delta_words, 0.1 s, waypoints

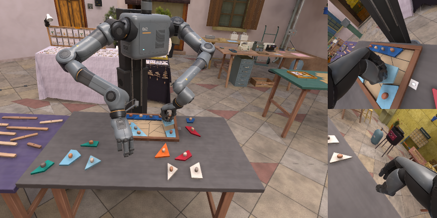R -121 528 581, -1 100 1, 40 1 -92, 27, tips 17 25 124, 25 68 125, 6 68 124, -13 40 67. L 65 598 941, 0 100 0, 85 0 -53, 7, tips 17 -35 123, 25 -59 124, 6 -58 124, -13 -42 57. Base. Camera 674, 3 49 87, 100 -6 0

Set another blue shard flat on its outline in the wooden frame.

R away 1 tipaway 0 open 1t500500500i500500500m500500500r500500499 L left 3 down 9 away 2 cw 2 close 7t502486495i499507498m500506497r500501500 B500500500
